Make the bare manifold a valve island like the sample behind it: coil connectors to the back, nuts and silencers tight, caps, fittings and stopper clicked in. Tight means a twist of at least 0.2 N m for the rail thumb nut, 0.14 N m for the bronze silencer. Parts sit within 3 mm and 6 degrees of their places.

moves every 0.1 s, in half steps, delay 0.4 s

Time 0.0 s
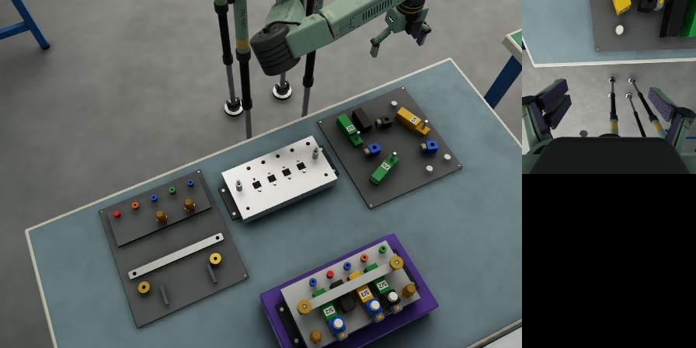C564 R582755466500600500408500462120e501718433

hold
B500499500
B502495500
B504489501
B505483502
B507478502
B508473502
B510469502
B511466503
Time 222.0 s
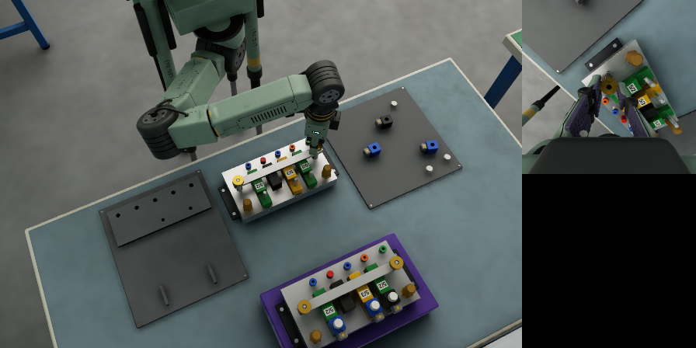C564 R526764397500600500479500402025e440728384

R501502506500596500500
R503502505500618500500e485438530
R503502505500618500500e491456523
R505502503500616500500e498478511
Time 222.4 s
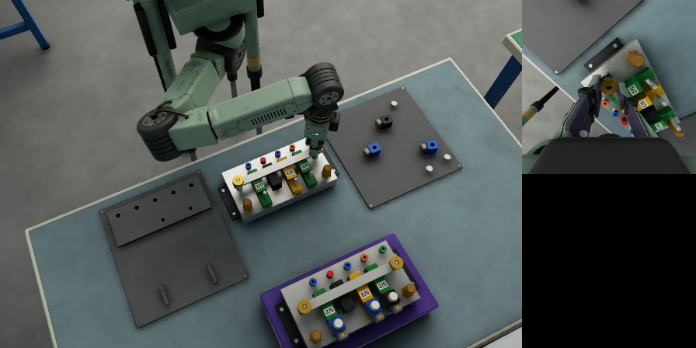C564 R526765397500600500476500403025e440727384

R505502503502616500500e502496501
R504502501500616500500e505504497
R504502501500618500500e503502497
R504502499500616498500e502500500
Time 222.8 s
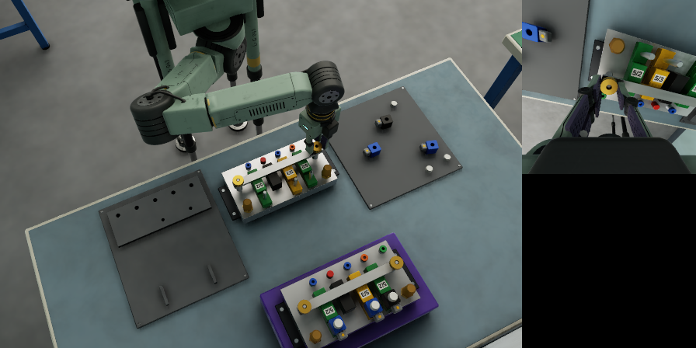C564 R527765398500600499411500454025e438717389

R504502499500618500500e503506495
R503502497500616500500e503506495
R503502497500616500500e498500499
R501502496500616500500e501504498
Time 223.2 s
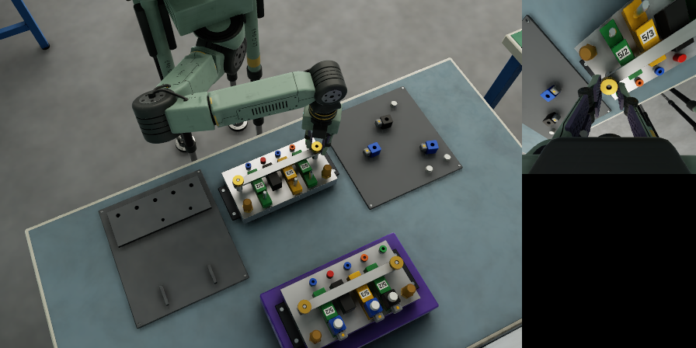C564 R528765398500600500407500538025e439717388

R501502496500618500500e501508496
R499500496500620500500e499496502
R497500497500618500500e496500501
R497500497500616500500e496504499
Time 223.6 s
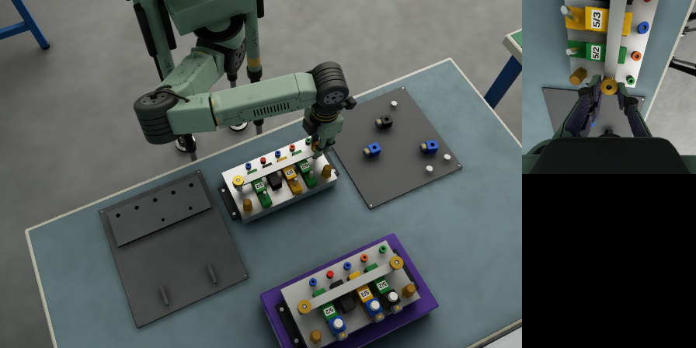C564 R529765397500600500468500595025e440718388

R495500497500614500500e494500501
R496500499500616500500e494504499
R496500499500618500500e492500502
R494500501500614500500e493496504
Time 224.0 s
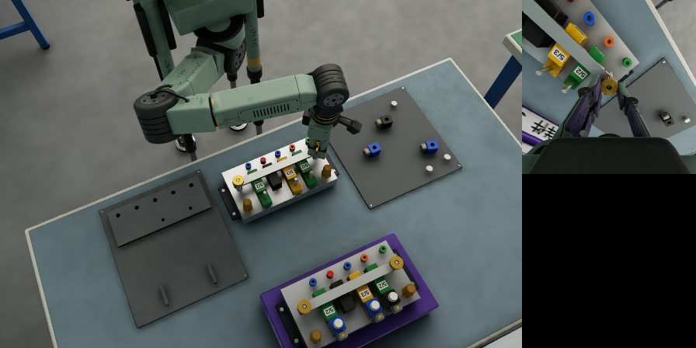C564 R529765396500600500561500579025e440718388

R494500501500618500500e494504499
R495500503500616500500e494506499
R495500503500618500500e493498504
R495500505500620500500
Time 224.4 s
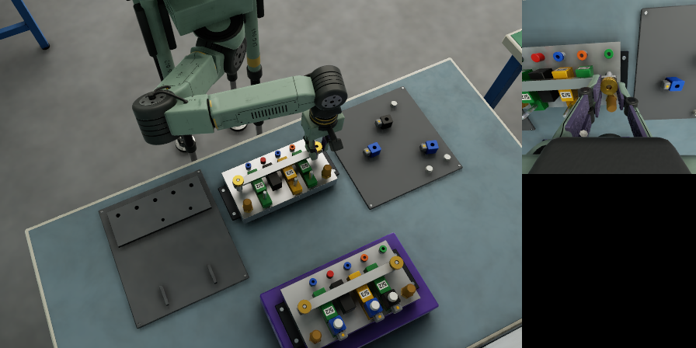C564 R528765395500600500599500516025e438717388

R497500505500610500500e492482510
R499500504500570500500e498504499
R500500502500524500500
hold
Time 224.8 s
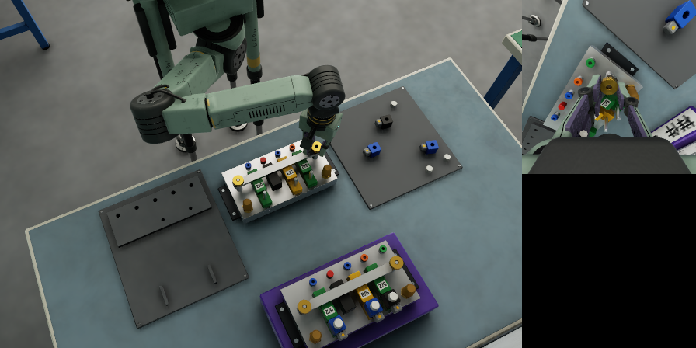C564 R526765396500600500577500436025e437715390

hold
R500500500500498498510
R500500500500498498509
R500500500500500500500
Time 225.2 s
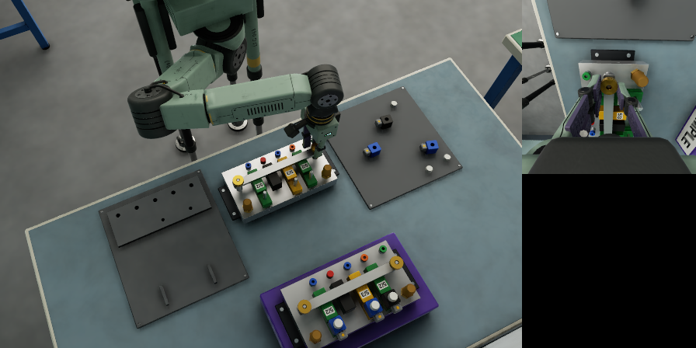C564 R526765396500600500543500410025e437715390

hold
R500500500500492500500
R505500503500450500500
R509500504500404500500
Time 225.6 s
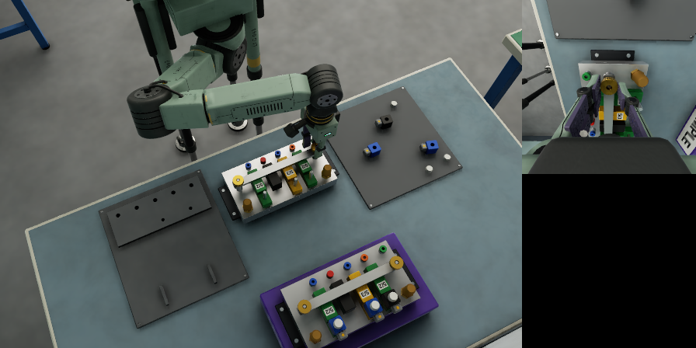C564 R526765396500600500543499410033e437716390

R509500504500382500500e526560465
R504500501500382500500e517542477
R500500502500380500500e509526487
R500500502500380500500e501504498
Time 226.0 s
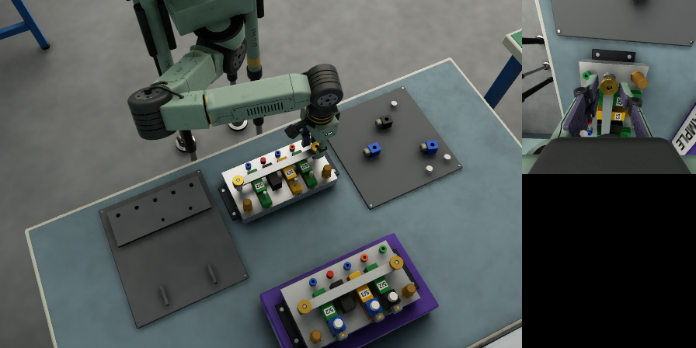C564 R527765397500600500564500423034e438720387

R500500500500376500500e500496502
R500500500498380500500e500500500
R498500500500380500500e499496502
R498500500500378500500e500502500
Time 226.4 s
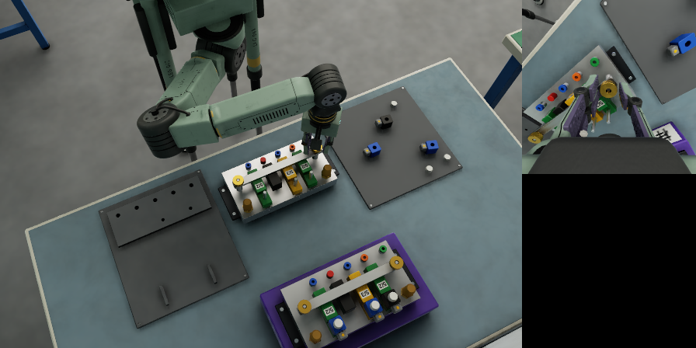C564 R528765397501600500600499500034e441726384

R500500500500380500500e501506498
R500500502500378500500e500498500
R500500500500380500500e497492503
R498500500500378500500e498500500
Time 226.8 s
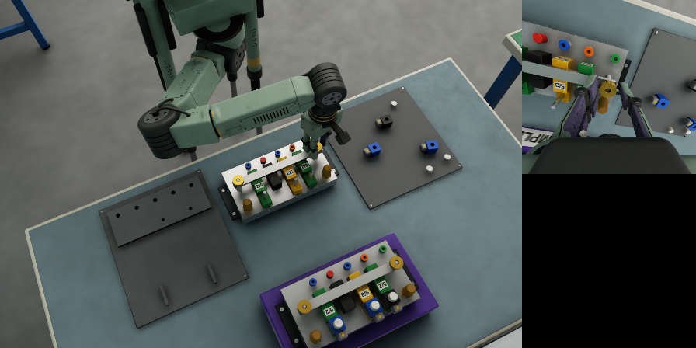C564 R527765397500600500563500578034e441726384

R500500500500378500500e500502500
R500500500500380500500e500500500
R500500498500380500500e500504498
R500500498500380500500e499494502
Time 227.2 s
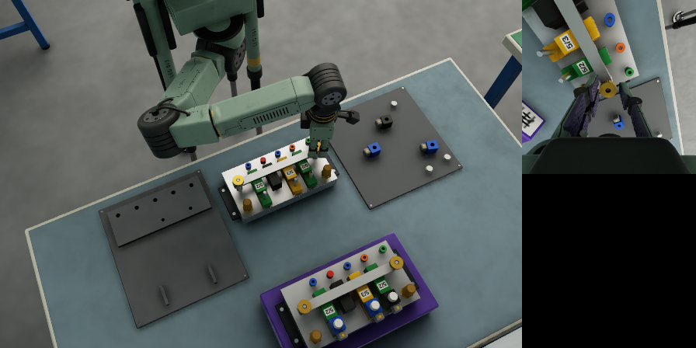C564 R527765397500600500478500598034e441726384

R500500500500380500500e500504498
R500500500500382500500e500504498
R500502500500382500500e499496502
R500500498500380500500e499496502
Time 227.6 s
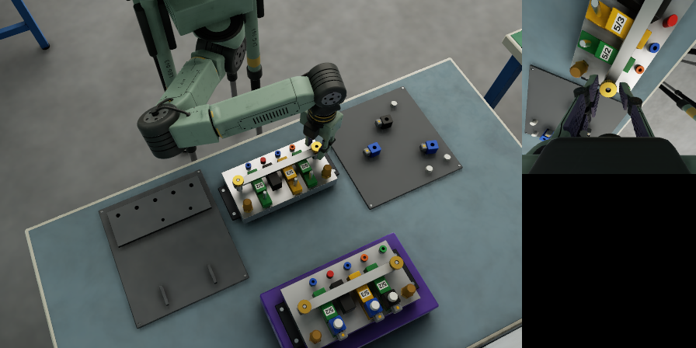C564 R527765397500600500410500544034e441726384

R500498500500380500500e500500500
R500500500500380500500e500500500
R500500500500378500500e503508495
R500500500500390500466
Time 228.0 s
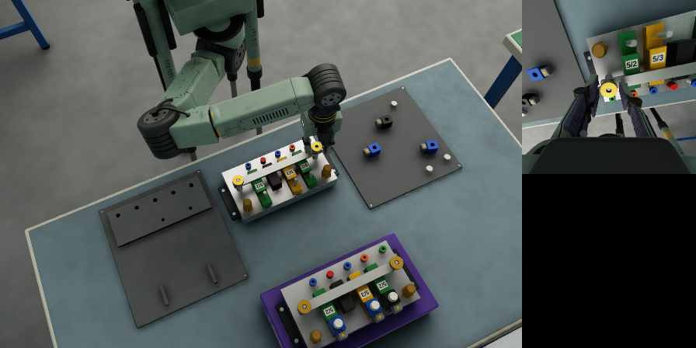C564 R527765397500600500409500458034e440726384

R502500500500430500500
hold
R500500500498496500500
hold
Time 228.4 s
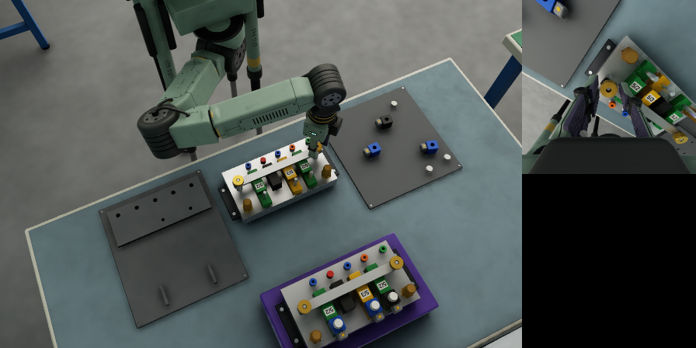C564 R527765397500600500474500403034e441729383

hold
hold
hold
hold
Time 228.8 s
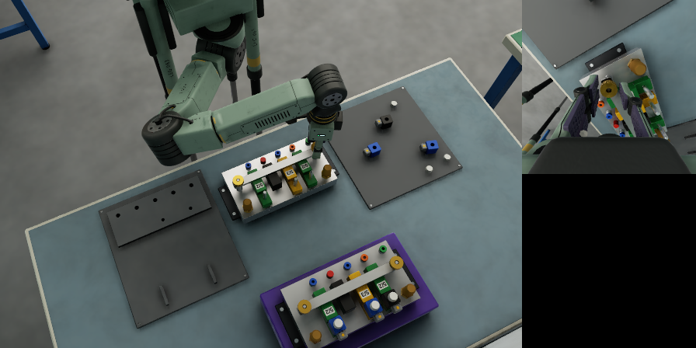C564 R527765397500600500496500400034e442731382

hold
hold
hold
R500500502502550500500
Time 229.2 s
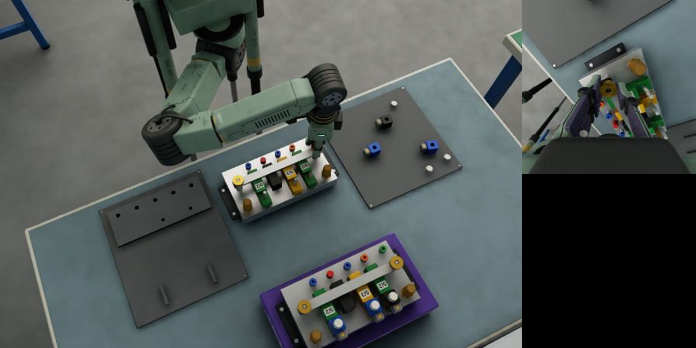C564 R527765397500600500496500400025e442731382

R500500502502600500500e483450523
R500500502500620500500
R500500502500622500500
R500500500500618500500e490468517
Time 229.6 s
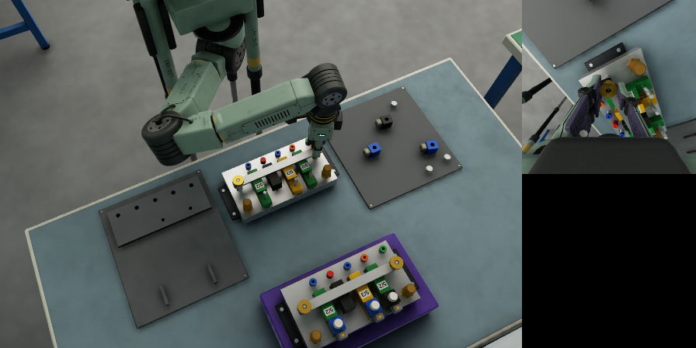C564 R527765397500600500492500400025e442729383

R500500500500618500500e497494503
R500500500500618500500e497492505
R500500502500620500500e499496502
R500500502500622500500e501508496
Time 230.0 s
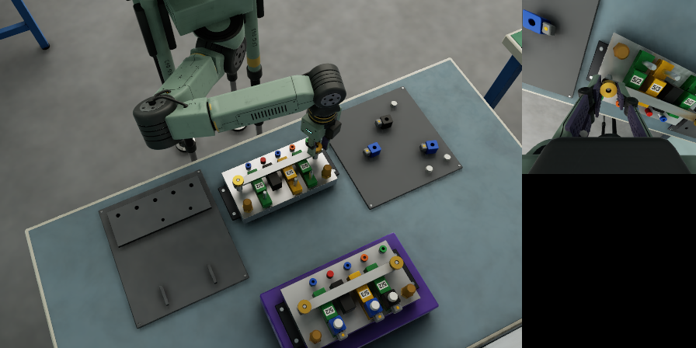C564 R527765397500600500418500442025e439718388

R500500502500622500500e501504498
R500500500500618500500e498498500
R500500500500622500500e500504498
R500500500500620500500e501504498
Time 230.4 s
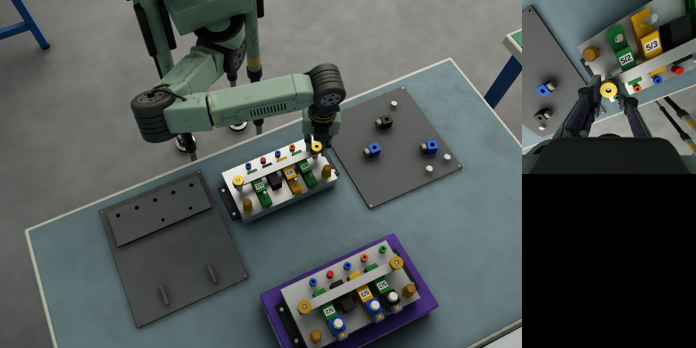C564 R527765397500600500404500527025e438718388

R500500500500618500500e500498502
R500500500500620500500e500500500
R500500500500622500500e499496502
R500500500500620500500e500496502
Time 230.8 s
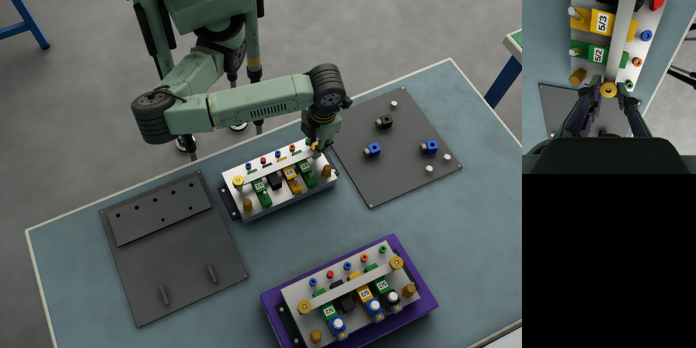C564 R527765397500600500460500592025e439718388

R500500500500620500500e501504498
R500500500500620500500e500500500
R500500500500620500500e499492504
R500500500500622500500e500498502
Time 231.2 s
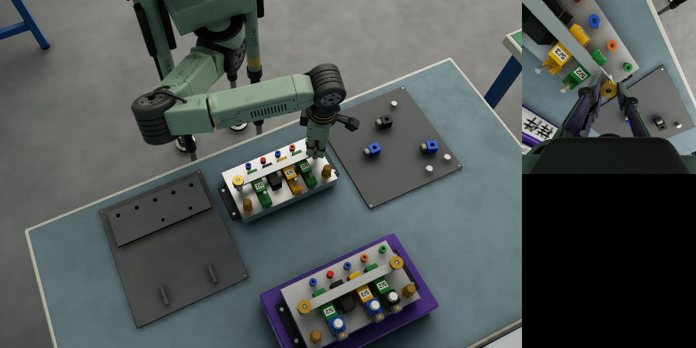C564 R528765397500600500545500589025e438718388

R500500500500620500500e500504498
R498500500500620500500e498498500
R500500502500622500500e498498500
R500500502500622500500e497480511
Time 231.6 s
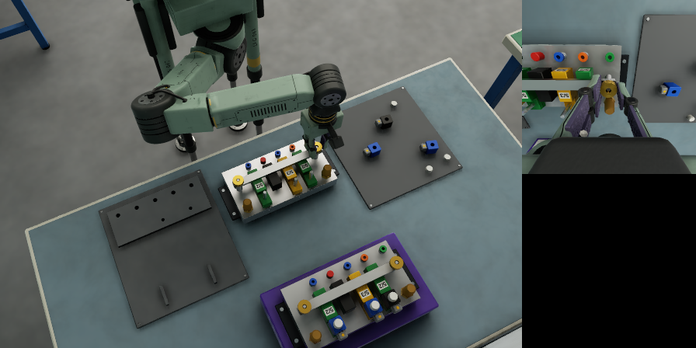C564 R528765397500600500598500521025e438717389

R500500502500612500500e496484509
R500500502500570500500e498502499
hold
R500500502500504500500
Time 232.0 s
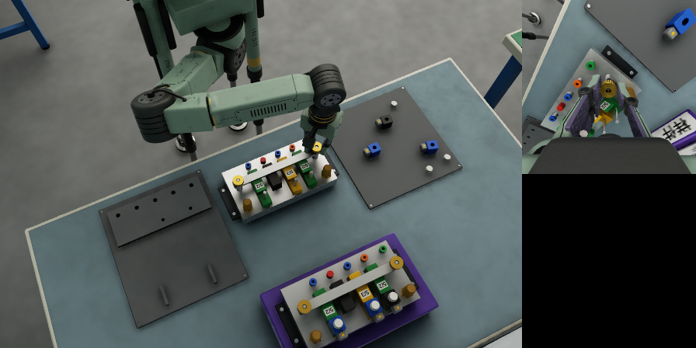C564 R527765397500600500578500437025e438716389

hold
hold
R500500502500498500510
R500500502500498500509
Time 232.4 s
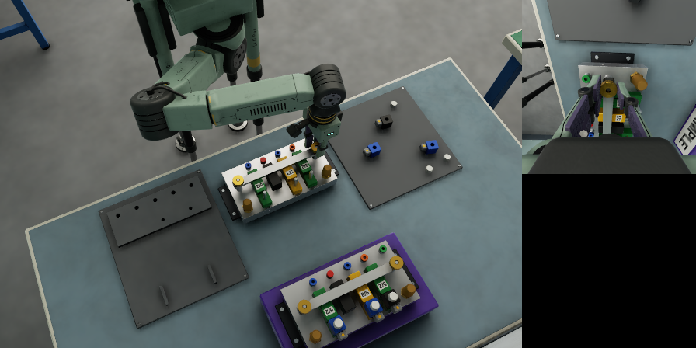C564 R527765397500600500545500411025e438716389

hold
R500498500
R500498500500492500500
R500500500500452500500
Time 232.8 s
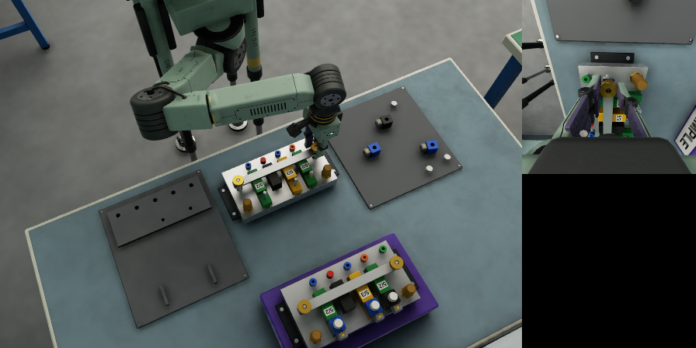C564 R527765397500600500545500411028e438716389

R500500500500406500500
R500502500502382500500e515566468
R500500500500380500500e513544478
R502502500500378500500e506520490
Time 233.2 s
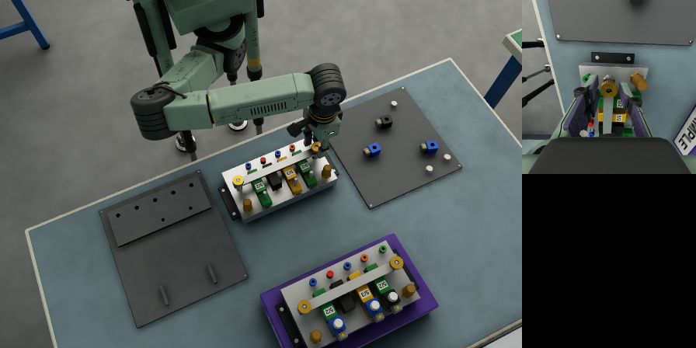C564 R527765397500600500550500413034e439717388

R500500502500380500500e502496501
R500500502500380500500e500500500
R500500500500380500500e501504498
R500500500500380500500e500500500
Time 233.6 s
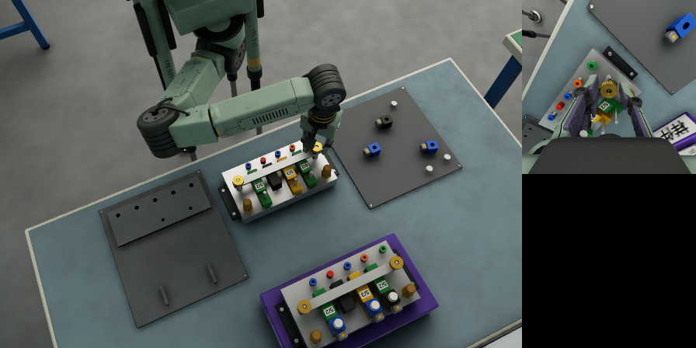C564 R527765397500600500598500480034e441726384

R500500500500378500500e497494503
R498500500500380500500e500502500
R498500500500382500500e498500500
R500500500500380500500e498498500
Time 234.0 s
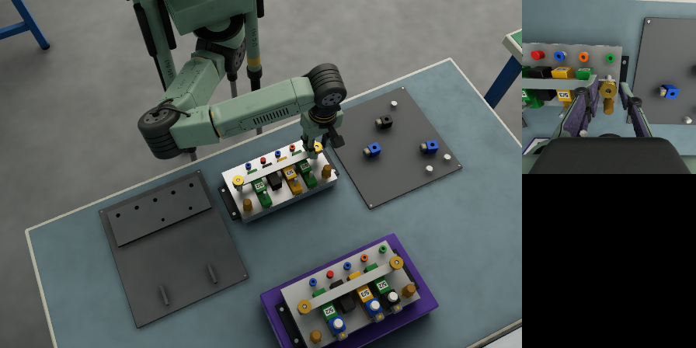C564 R528765397500600500577500564034e441726384

R500500500500380500500e500500500
R500500500500380500500e496498501
R500500500500378500500e500500500
R498500500500380500500e500504498
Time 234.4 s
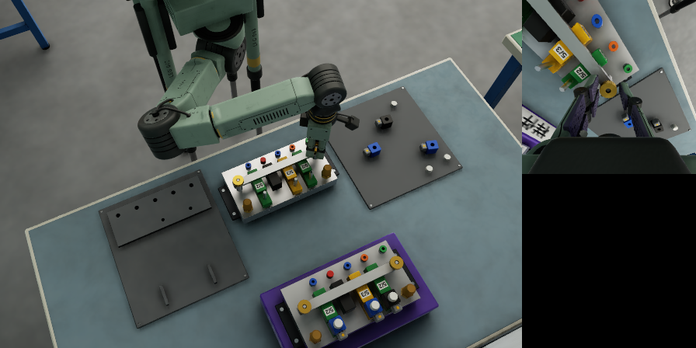C564 R527765397500600500499500600034e441726384

R500500500500378500500e498498500
R500500498500378500500e497494503
R500500498500380500500e500502500
R500500500500380500500e500502500
